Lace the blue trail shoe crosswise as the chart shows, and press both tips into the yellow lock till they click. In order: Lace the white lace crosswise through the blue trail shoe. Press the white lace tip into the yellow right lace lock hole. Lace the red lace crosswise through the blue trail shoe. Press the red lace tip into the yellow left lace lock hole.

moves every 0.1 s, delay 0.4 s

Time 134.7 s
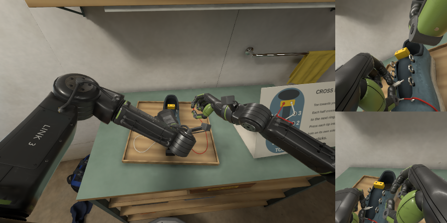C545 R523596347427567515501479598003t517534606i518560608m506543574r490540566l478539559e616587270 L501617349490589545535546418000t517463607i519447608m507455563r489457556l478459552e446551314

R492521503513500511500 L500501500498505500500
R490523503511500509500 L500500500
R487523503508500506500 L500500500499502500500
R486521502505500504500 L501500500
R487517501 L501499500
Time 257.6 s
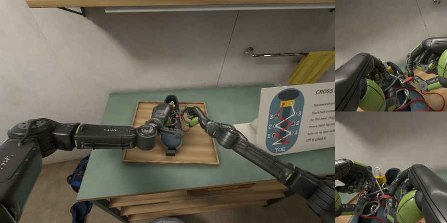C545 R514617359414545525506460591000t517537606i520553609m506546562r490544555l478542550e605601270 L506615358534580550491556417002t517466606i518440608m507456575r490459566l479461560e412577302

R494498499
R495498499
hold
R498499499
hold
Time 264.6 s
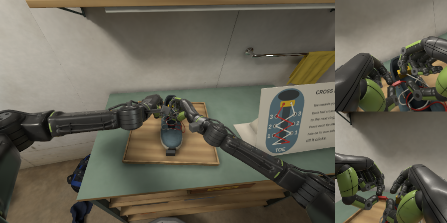C545 R501604357422552536501444583003t517534607i518560608m507543574r490541566l479539559e599602276 L496607357537588530498533406000t518463606i519447607m507455563r490457556l478458551e403567299

R495500500500503493500
R495500500500501497500
R497501499
hold
hold
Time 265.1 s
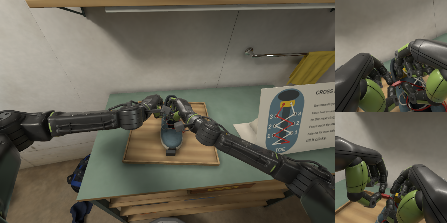C545 R499605357440566544498444583003t517534607i518560608m507543574r490541566l479539559e596599282 L496607357537588530498533406000t518463606i519447607m507455563r490457556l478458551e403567299

Rt500505500i500495500
hold
Ri500495500
Ri500499500
Rt501501497i501496497m500501499
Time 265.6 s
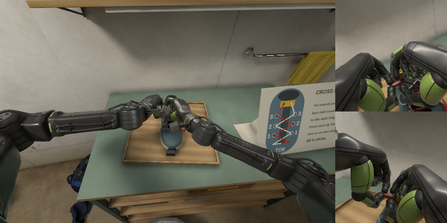C545 R497606357442568545498444583002t517534607i518560608m507543574r490541566l479539559e595599283 L496607357537588530498533406000t518463606i519447607m507455563r490457556l478458551e403567299

Rt502509493i503488493m500500497r500500498l500500498
Rt503516488i504482488r500500497
Rt503519487i504483488m500500497l501500497
Rt503521486i504482488m500500497r500500497
Rt503520487i504483489m500500497r500500497l501501498
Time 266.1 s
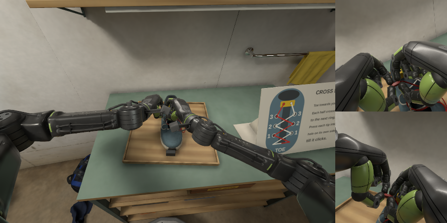C545 R498606357442568545498444583000t517538606i519556608m507543574r490541566l479539559e595599283 L496607357537588530498533406000t518463606i519447607m507455563r490457556l478458551e403567299

Rt502515490i503487492m500500497l500500498
Rt501511493i502491495m500500497r499500497l500500498
Rt501510493m500500497l500500498
Rm500500497r500501497l500501498 Lt501489494i502509495
Rt501512492i500489493m500500497l500501498 Lt500496498i500503499
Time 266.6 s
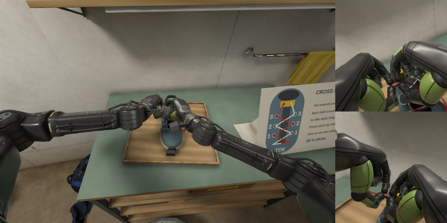C545 R498606357442568545498444583000t518537607i519554608m507543569r491541561l479540556e595599283 L496607357537588530498533406000t517463606i519447607m507455563r490457556l478458551e403567299

Rt501514491i500487492m500501498r500501498l500501498 Lt500501500i500499500
Rt502516489i501486490m500501498r499501498 Lt500503500i500496500
Rt503518487i502484489l500501499 Lt500504500i499495500
Rm500501499r500501499
Rt502515491i503486492r500502499l500501499 Lt500501500i499497500m500500502r500501501l500501501
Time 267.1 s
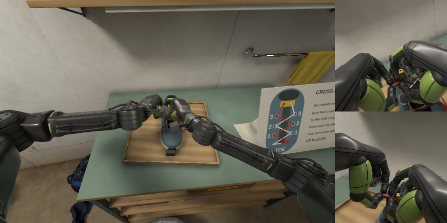C545 R498606357442568545498444583000t518537607i521554608m507543564r490541557l479540552e595599283 L496607357537588530498533406000t517464607i519447607m507455563r490457556l478458551e403567299

Rt502510494i502490495m500501499 Lt500499500i499498500m500501506r500503503l501502503
Rt502511494 Li500498500m500502507r500502506l500502505
Ri502490494 Lm499501507
L499499499m499500506r500500503
L493498499500501499500r500500502l501500502
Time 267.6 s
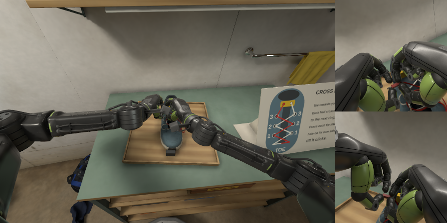C545 R497606357442568545498444583000t517537607i519554608m507545562r490543556l478542551e595599283 L496607357537588530498533406004t517468607i518442607m507455564r490458556l478459551e403567299

L487498500500502497500t501499500r500500502
R500499500501501498500 L489499501501503492500r500500502l501500502
R501499501502501497500 L494501502502505487500t500499500m500500501r500500502l500500502
R503499501504502495500e500497503 L497502503502507485500r500500502
R505500502505503494500t502513492i501489493m500500501 L498501504503507485500r500500502
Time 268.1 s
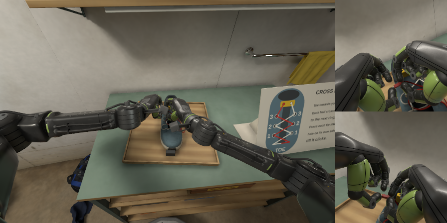C545 R497606357442568545498444583000t517537607i520553608m507546562r490544555l478542550e595599283 L494607357539587530498533406003t517467607i518440608m506457573r490460562l478461557e401567298

R506500503505503493500 L498501504503507484500l500500501
R506501503505503492500i502488493 L498501503502507484500
R506500503506503491500 L498502503502507484500
R506500503507504491500 L499502504503507484500
R506501503506504491500 L498502504503507484500
